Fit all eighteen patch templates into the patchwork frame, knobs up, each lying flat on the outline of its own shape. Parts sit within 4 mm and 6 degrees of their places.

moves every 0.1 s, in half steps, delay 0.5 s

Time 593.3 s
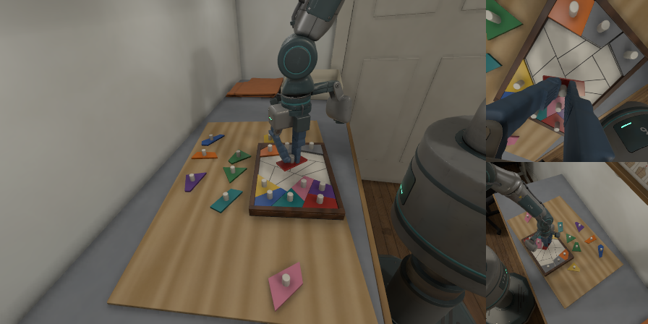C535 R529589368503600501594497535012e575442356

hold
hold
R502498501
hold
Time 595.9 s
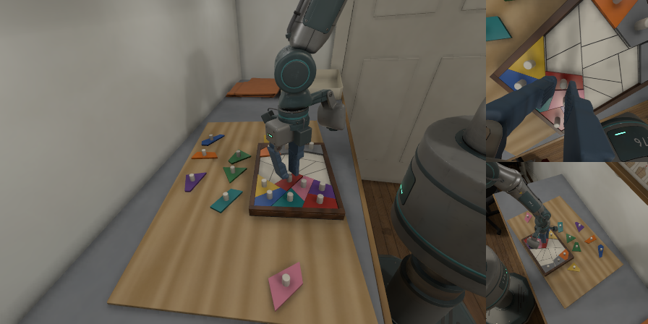C535 R528591360504600501588496548019e573443353

R480498377496494502500
R480498377496494502500
R480498381496494502500
R482508397
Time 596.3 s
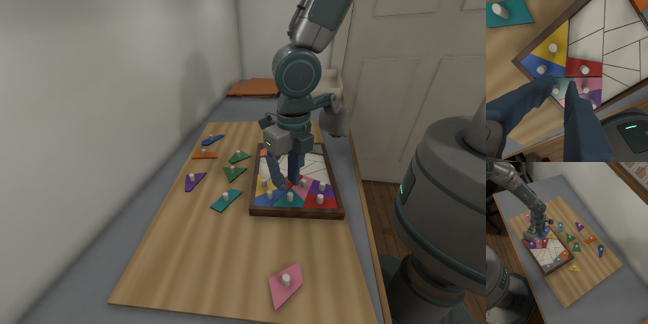C535 R524591344503600501587497550023e572444342

R487520420497496501500
R489522447
R495518469
R501510487
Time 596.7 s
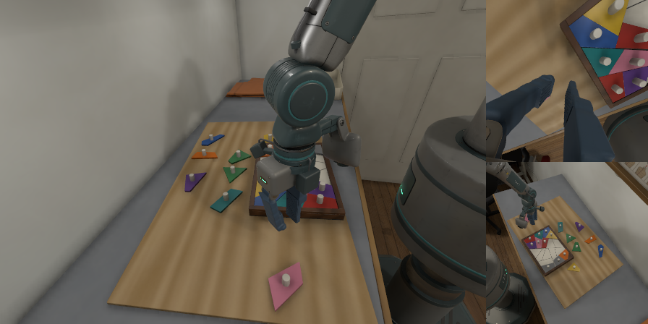C535 R520591317502600501585498553023e571447328

hold
R503498499499500502500
hold
hold
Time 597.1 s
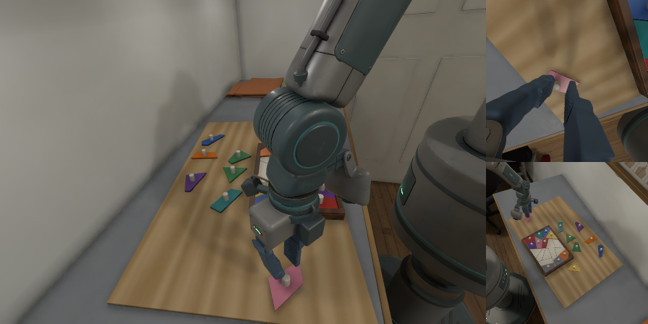C535 R517595301502600500583498555023e567452320

R502496501
hold
R502496504
hold
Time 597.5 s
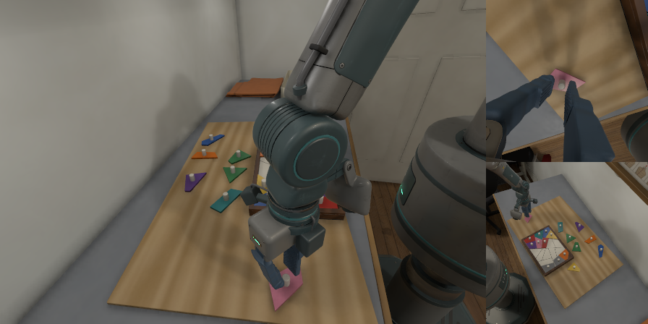C535 R517596300501600500583499555023e567452320

R503496502
hold
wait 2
R502516501
R503534499
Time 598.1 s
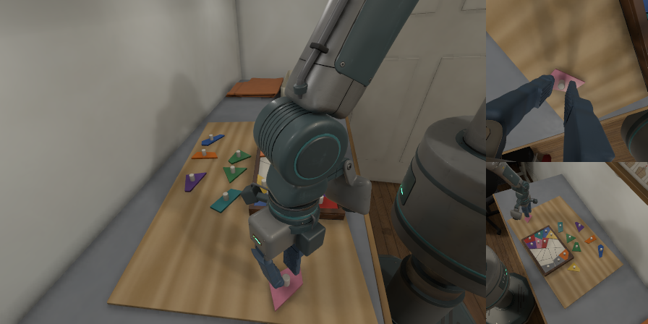C535 R517596301501600500583499555023e567452320

R501534498
R498520496499500502485
R498508499
hold
hold
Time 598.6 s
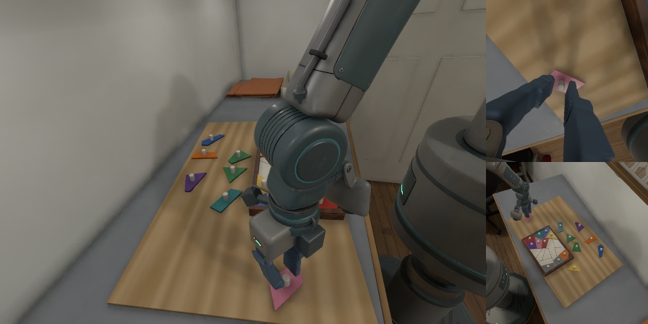C535 R517600301501600500583499555023e565454319

hold
hold
R503496499
R503480499
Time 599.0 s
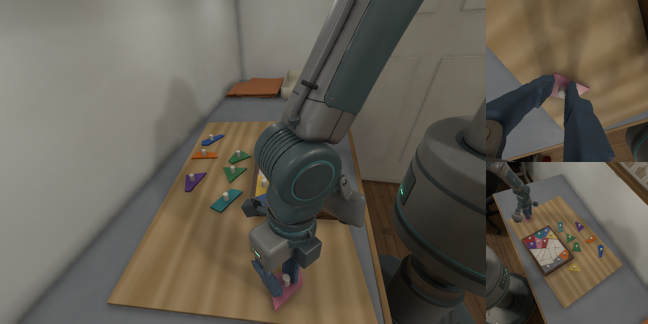C535 R516603300501600499583500555013e563456319

R503462502
R504446509500506500500
R503442518500516500500
R502454536500532500500
R500474556498548499500
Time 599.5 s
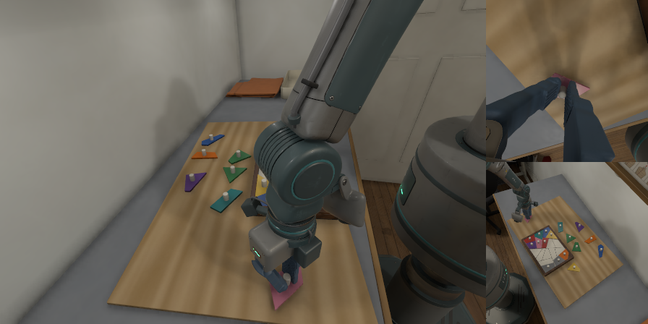C535 R516601300501600499583500555012e564455319

R498488573498564499500
R499494583500576500500
R500496586500578500500
R500498586500578500500
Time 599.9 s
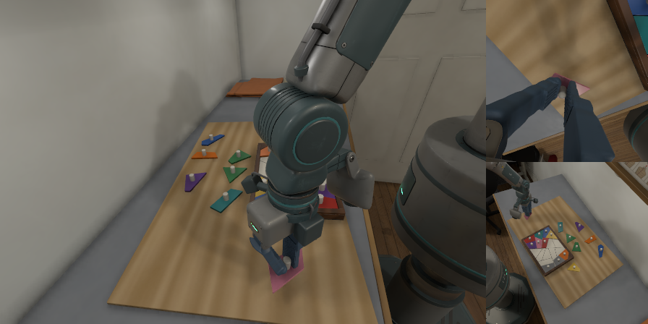C535 R516591305500600499590500544012e570448323

R502498587501578498500
R500496586501578498500
R499496588500578500500
R499498588500578500500
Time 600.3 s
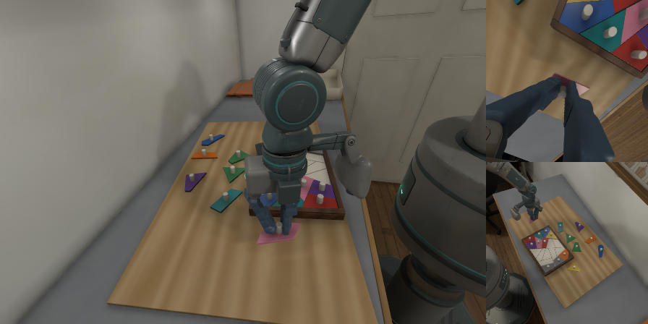C535 R515589322500600498600500491012e570446333

R500498586499580497500
R498498585499580497500
R498496585501578498500
R499496583501576498500
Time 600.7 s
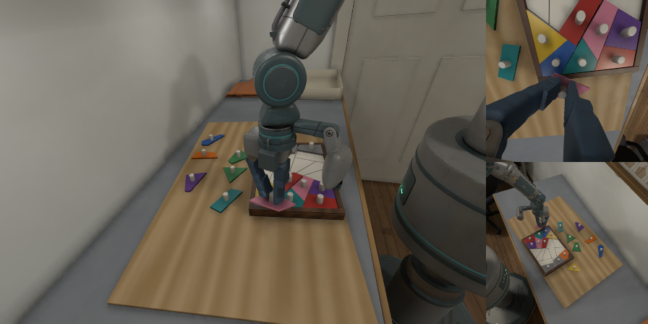C535 R515589341500600497577499436012e570445344

R498498573500568500500
R499498560500556500500
R500502539501538498500
R501508522500520500500
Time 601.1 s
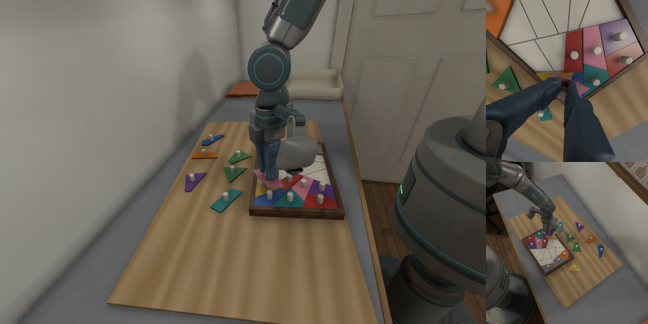C535 R514589360500600497527497404012e569446354

R501522510502508501500
R503532502
R501522498
hold
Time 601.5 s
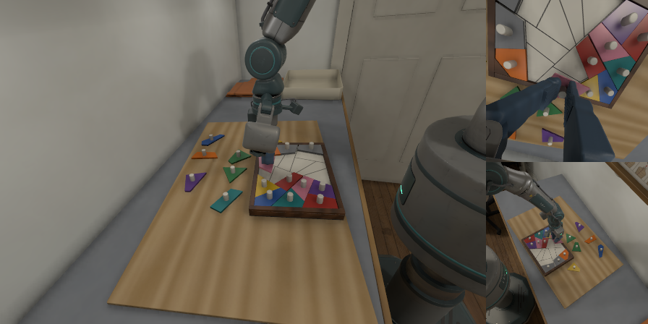C535 R513590373500600496484496401012e569448361

hold
hold
R503508499
R503518499497502501500
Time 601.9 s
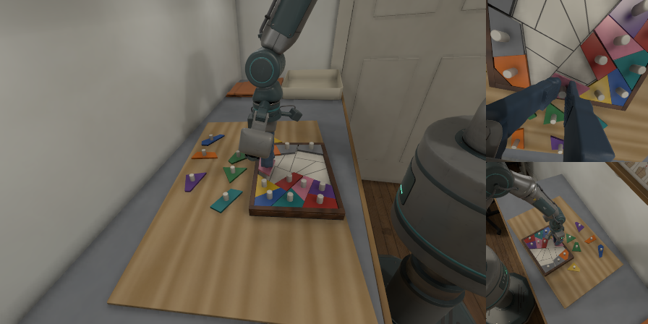C535 R513595374500600497481497402012e566451362

R500514500
R498504503
R499500502
R501502503
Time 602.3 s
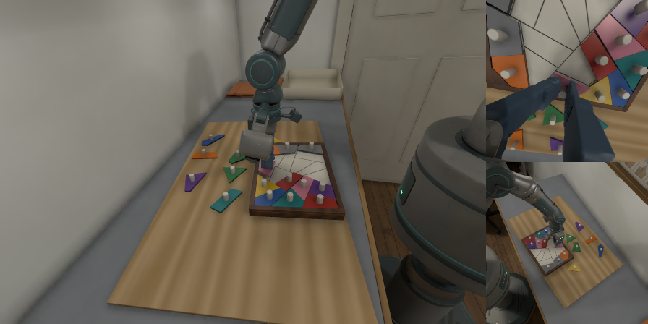C535 R513596374500600497481497402012e565451362

hold
hold
R500502500500500500510
R500502500500500500507
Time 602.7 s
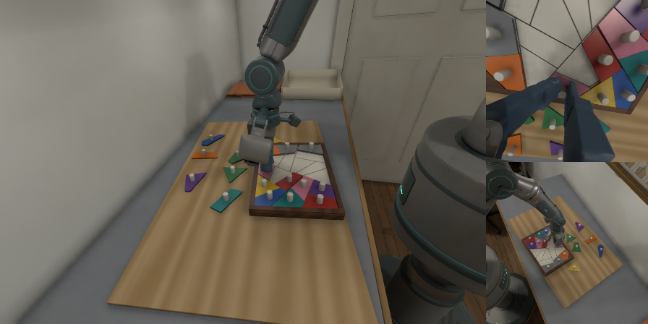C535 R513598374499600496480496402012e564453363

hold
hold
R502496501
R503478499
R503458499
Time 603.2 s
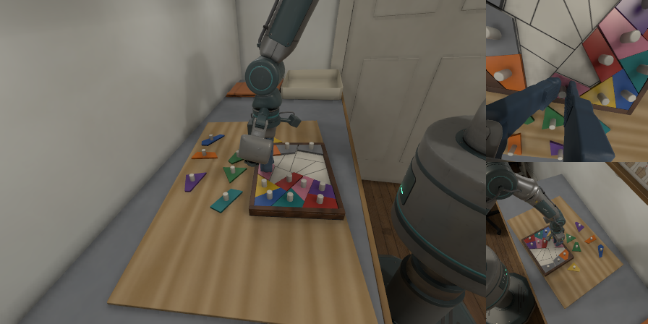C535 R513598374499600497480497402012e564453363

R500456504500502500500
R492470514501506498504
R474486531503516499500
R459494550503526499500
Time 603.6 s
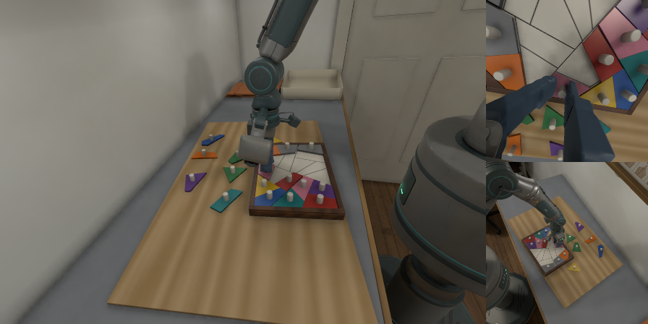C535 R512598374500600496480496402019e565452363

R443498569503534499500
R434500577503540499500
R439508571503536499500
R453516556502528501500
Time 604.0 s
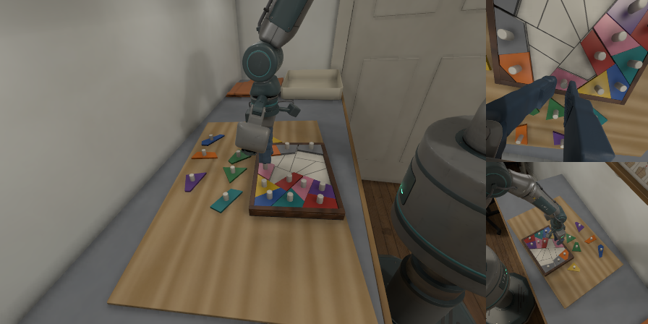C535 R511591376500600497477497403021e567450363

R470520536502520501500
R483518520503512502500
R492510509
hold
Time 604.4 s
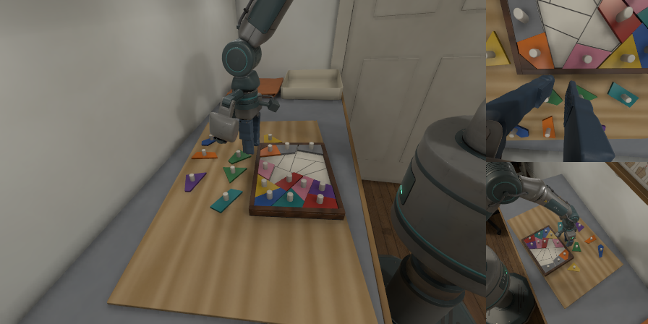C535 R497591391501600499452499412023e560459370

hold
hold
R503498499500500500500
R503500499
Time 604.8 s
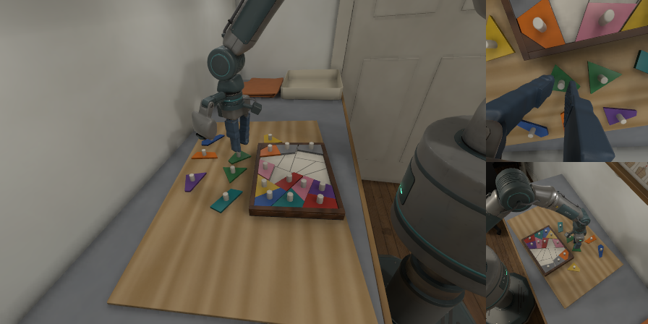C535 R491596398501600500441500419023e556465373

R503516499
R502532501
R502532504
R506520506
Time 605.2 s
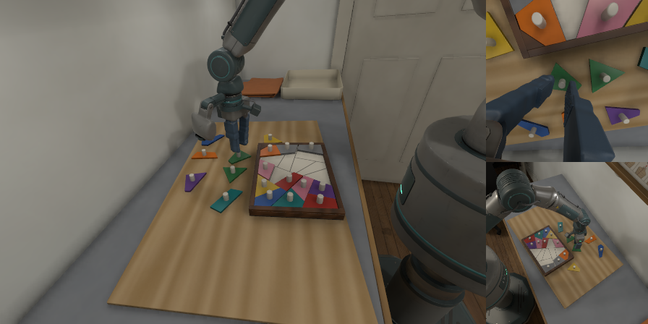C535 R491596398500600500441500419023e556465373

hold
R504500500
hold
R503498499500500500485
